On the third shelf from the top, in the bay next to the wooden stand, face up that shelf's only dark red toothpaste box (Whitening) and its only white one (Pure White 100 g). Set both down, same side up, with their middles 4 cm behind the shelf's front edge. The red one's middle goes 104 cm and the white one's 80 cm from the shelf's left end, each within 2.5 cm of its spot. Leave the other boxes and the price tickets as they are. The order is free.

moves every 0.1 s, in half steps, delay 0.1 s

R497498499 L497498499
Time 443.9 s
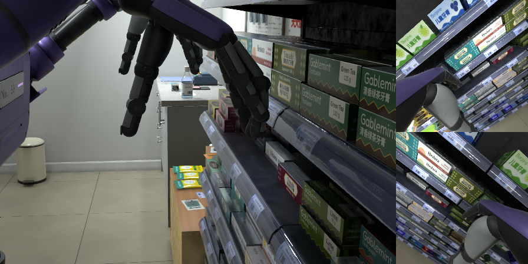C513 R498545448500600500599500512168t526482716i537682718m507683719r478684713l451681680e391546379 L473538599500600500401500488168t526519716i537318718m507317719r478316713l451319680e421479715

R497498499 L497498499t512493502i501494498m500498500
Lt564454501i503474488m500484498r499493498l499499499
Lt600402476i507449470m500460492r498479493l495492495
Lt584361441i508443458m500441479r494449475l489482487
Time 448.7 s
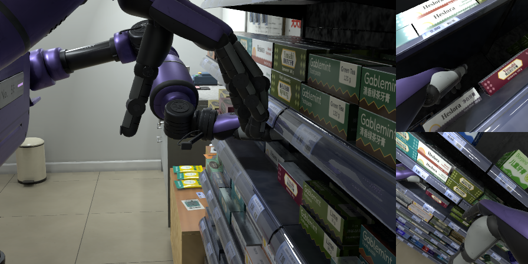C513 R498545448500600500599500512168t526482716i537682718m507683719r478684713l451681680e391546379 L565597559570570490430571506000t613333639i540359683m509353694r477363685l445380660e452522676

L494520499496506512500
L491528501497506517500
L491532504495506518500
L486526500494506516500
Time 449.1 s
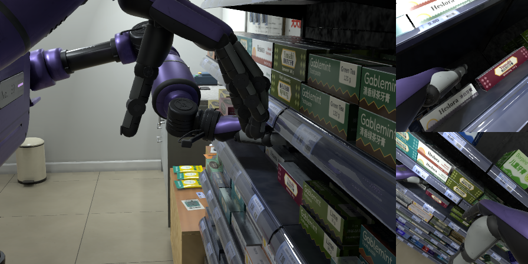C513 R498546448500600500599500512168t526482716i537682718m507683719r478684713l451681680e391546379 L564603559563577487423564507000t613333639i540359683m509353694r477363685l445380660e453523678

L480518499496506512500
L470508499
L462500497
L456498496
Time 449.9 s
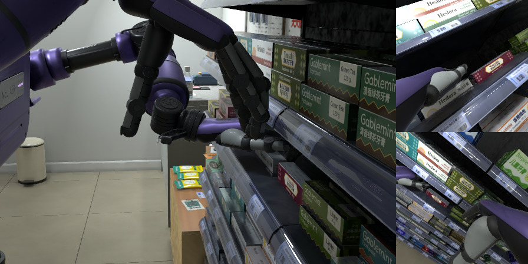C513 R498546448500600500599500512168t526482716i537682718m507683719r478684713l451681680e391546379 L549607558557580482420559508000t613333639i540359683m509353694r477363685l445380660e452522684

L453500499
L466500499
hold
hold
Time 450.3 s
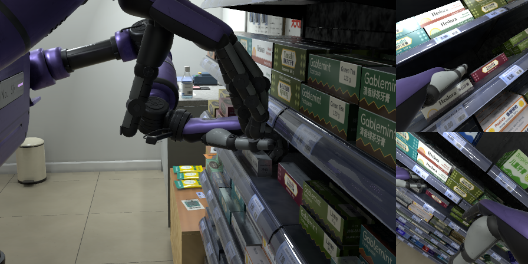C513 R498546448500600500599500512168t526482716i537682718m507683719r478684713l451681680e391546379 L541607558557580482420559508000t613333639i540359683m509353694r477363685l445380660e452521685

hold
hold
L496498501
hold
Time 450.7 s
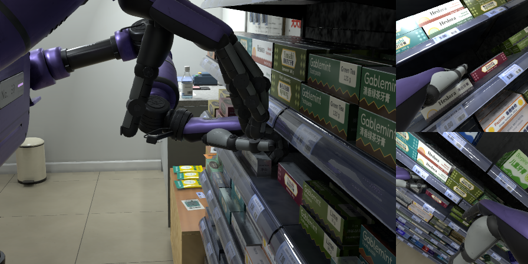C513 R498546448500600500599500512168t526482716i537682718m507683719r478684713l451681680e391546379 L541607558556581483419558509000t613333639i540359683m509353694r477363685l445380660e451520685

L494498499
L493498500
hold
hold
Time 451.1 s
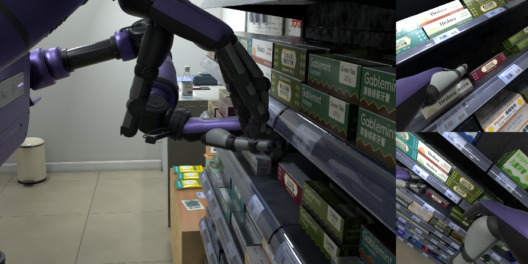C513 R498546448500600500599500512168t526482716i537682718m507683719r478684713l451681680e391546379 L540607558556581483419558509000t613333639i540359683m509353694r477363685l445380660e451520685

hold
L507482500501500494500
L516464501501500487500
L517454500502500482500e500498490
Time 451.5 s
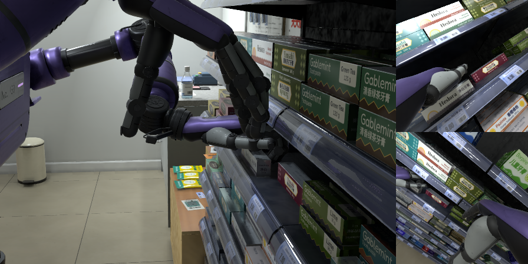C513 R498546448500600500599500512168t526482716i537682718m507683719r478684713l451681680e391546379 L542605558559579483421561509000t613333639i540359683m509353694r477363685l445380660e451520684

L515456497502500479500
L515464480502500482500
L519476460502498489500
L526488436e513536435
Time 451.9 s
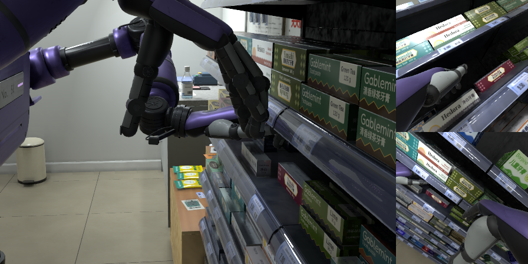C513 R498545448500600500599500512168t526482716i537682718m507683719r478684713l451681680e391546379 L547596556569571484430570510000t613333639i540359683m509353694r477363685l445380660e451517682

L530496416501500497500e517558430
L528498407e517568425
L528498407e515576419
L530494406e509574418
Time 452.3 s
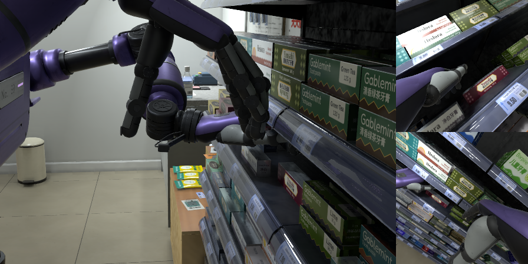C513 R498546448500600499599500512168t526482716i537682718m507683719r478684713l451681680e391546379 L554595538568572486429570511000t613333639i540359683m509353694r477363685l445380660e453524666

L530498406e504574414
L530498406e500576415
L529496412e495572419
L522494429e492564432
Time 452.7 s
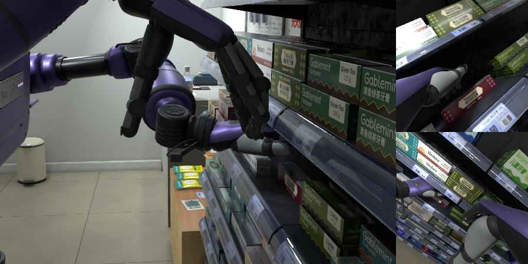C513 R498546448500600499599500512168t526482716i537682718m507683719r478684713l451681680e391546379 L562596517567573487428568511000t613333639i540359683m509353694r477363685l445380660e453535647

L512496448
L506496474
L498496494494502492500
hold
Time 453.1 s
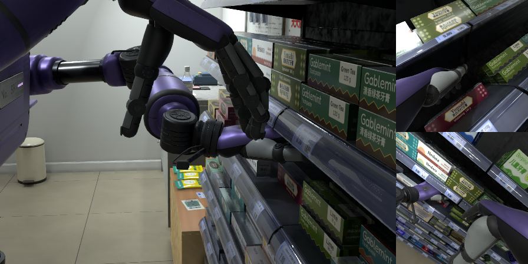C513 R498546448500600500599500512168t526482716i537682718m507683719r478684713l451681680e391546379 L566595508569571487429570511000t613333639i540359683m509353694r477363685l445380660e450541635

hold
L497518499497502507500e507544503
L492536498497500517500e507562507
L491542501496500519500e507570507
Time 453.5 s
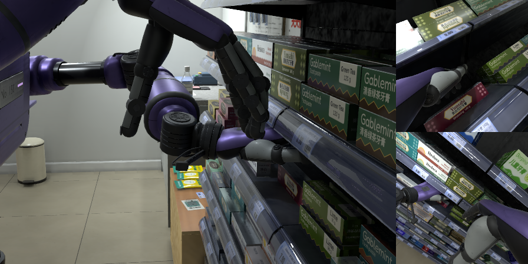C513 R498546448500600500599500512168t526482716i537682718m507683719r478684713l451681680e391546379 L565598508567573485428568510000t613333639i540359683m509353694r477363685l445380660e451543637

L491538501495500518500e505566507
L486526500496500512500e501544502
L474516498497502507500e502530503
L463506492
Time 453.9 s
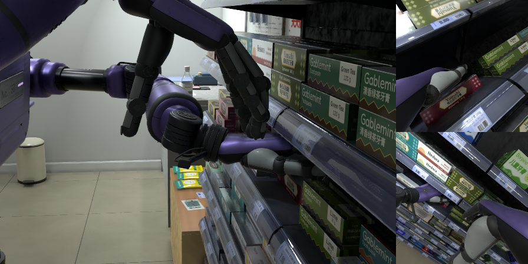C513 R498545448500600500599500512168t526482716i537682718m507683719r478684713l451681680e391546379 L562606508557580483420559508000t613333639i540359683m509353694r477363685l445380660e452553638

L459504487
L458498481
L452498477
L452498477502498503500
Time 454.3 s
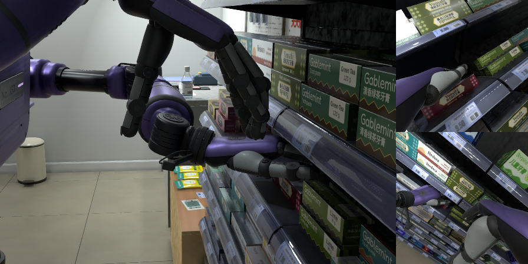C513 R498546448500600500599500512168t526482716i537682718m507683719r478684713l451681680e391546379 L554607505557580482420559508000t613333639i540359683m509353694r477363685l445380660e453554639

L458498478
L476498487
L489498495
hold
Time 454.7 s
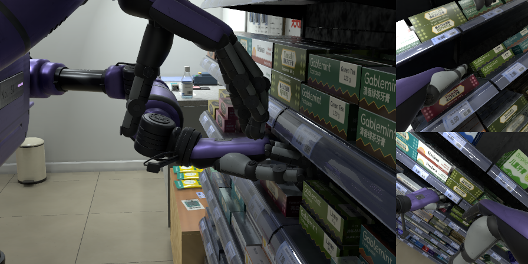C513 R498546448500600500599500512168t526482716i537682718m507683719r478684713l451681680e391546379 L547607501557581483419558508000t613333639i540359683m509353694r477363685l445380660e451553636

Ll499501500
hold
hold
hold
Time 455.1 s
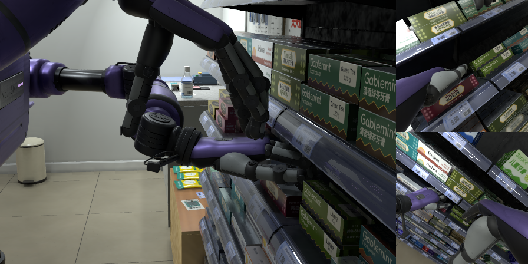C513 R498546448500600500599500512168t526482716i537682718m507683719r478684713l451681680e391546379 L547607501556581483419558508000t613333639i540359683m509353694r477363685l444380660e451553636

L499496498
hold
hold
L497498502
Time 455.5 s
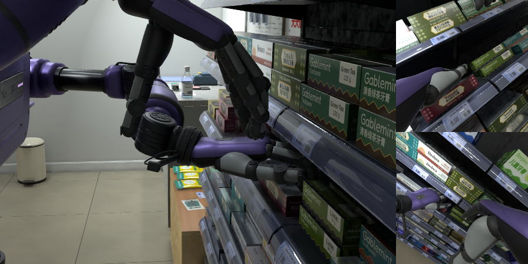C513 R498546448500600500599500512168t526482716i537682718m507683719r478684713l451681680e391546379 L547607501556581483419558508000t613333639i540359683m509353694r477363685l444380660e451552635

hold
L504488502501502494500
L511472502502502489500
L515458504503502483500
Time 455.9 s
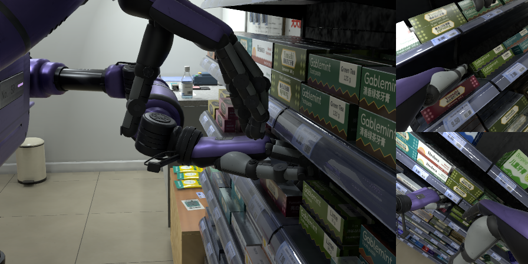C513 R498546448500600500599500512168t526482716i537682718m507683719r478684713l451681680e391546379 L548605501558580483421560509000t613333639i540359683m509353694r477363685l444380660e451552636

L511452502504502481500e497474495
L497460502504500481500e493458486
L475470503503500486500e494462492
L446484506
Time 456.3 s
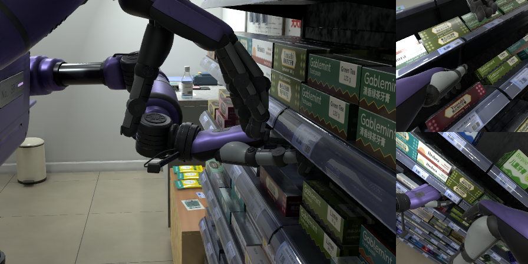C513 R498546448500600500599500512168t526482716i537682718m507683719r478684713l451681680e391546379 L550596502569571484430571511000t613333639i540359683m509353694r477363685l444380660e451544635

L421494509503498501500
L402498509
L392500509
L392502509e502508503
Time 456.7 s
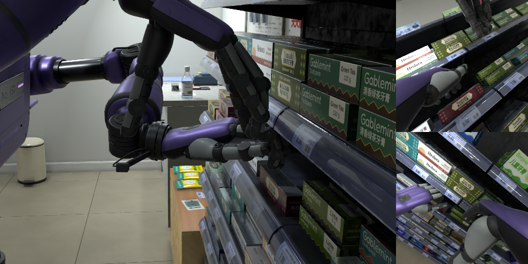C513 R498546448500600500599500512168t526482716i537682718m507683719r478684713l451681680e392546379 L532594504571568483432573511000t613333639i540359683m509353694r477363685l444380660e451538638

L392502509e502512499
L392504509e499504496
L391500507e499508491
L402500507e500514493
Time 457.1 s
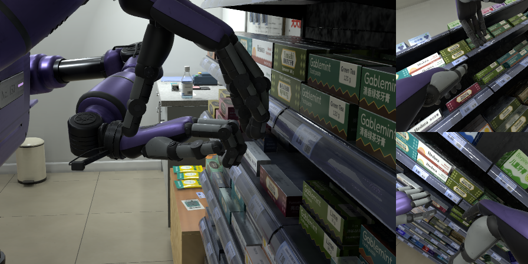C513 R498546448500600500599500512168t526482716i537682718m507683719r478684713l451681680e391546379 L509594506571568482433573510000t613333639i540359683m509353694r477363685l444380660e451537638

L424504506e500514493
L453504503
L478500500
hold
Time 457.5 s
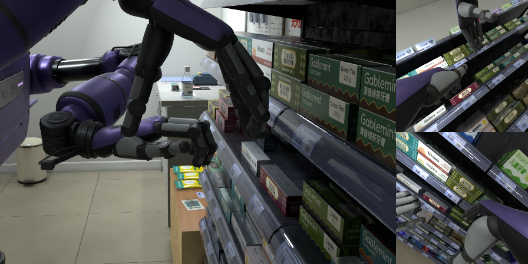C513 R498546448500600500599500512168t526482716i537682718m507683719r478684713l451681680e391546379 L495594508571569484432572511000t613333639i540359683m509353694r477363685l444380660e450538635

hold
hold
hold
hold
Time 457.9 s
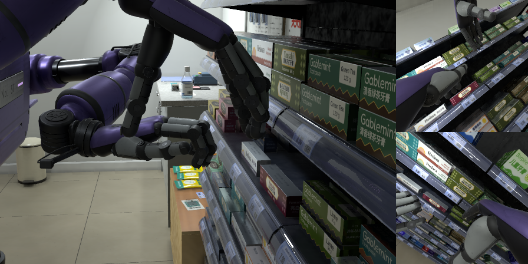C513 R498546448500600500599500512168t526482716i537682718m507683719r478684713l451681680e391546379 L495594508570570485431571511000t613333639i540359683m509353694r477363685l444380660e450538635

hold
L497498499
hold
hold
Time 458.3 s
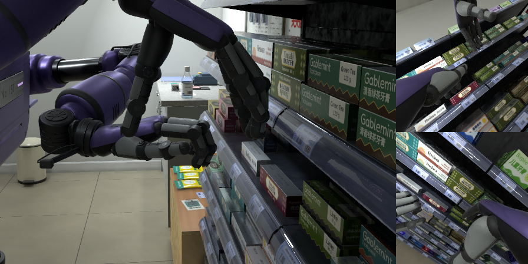C513 R498546448500600500599500512168t526482716i537682718m507683719r478684713l451681680e391546379 L495594508570570485431571511000t613333639i540359683m509353694r477363685l444380660e450538635

hold
hold
hold
hold
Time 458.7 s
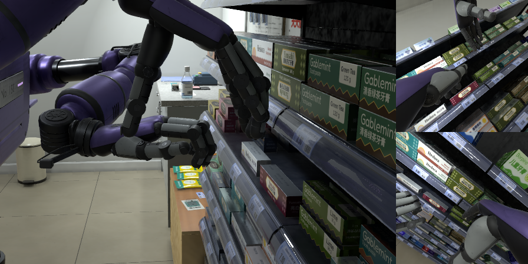C513 R498546448500600500599500512168t526482716i537682718m507683719r478684713l451681680e391546379 L495594508570570485431571511000t613333639i540359683m509353694r477363685l444380660e450538635

hold
hold
hold
hold
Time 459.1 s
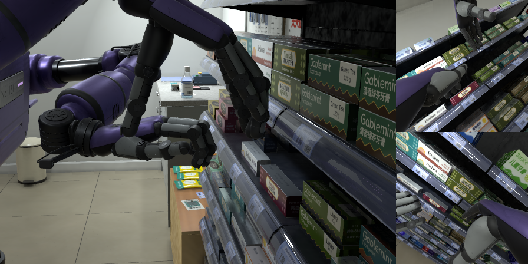C513 R498546448500600500599500512168t526482716i537682718m507683719r478684713l451681680e391546379 L495594508570570485431571511000t613333639i540359683m509353694r477363685l444380660e450538635

done
